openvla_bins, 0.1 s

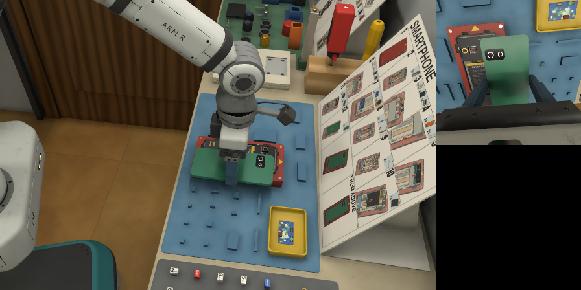R 31 35 826, -2 70 72, -13 71 -69, 75. Base. Camera 681, 2 -69 -72

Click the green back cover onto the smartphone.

130 123 137 128 128 128 164 128 128 128
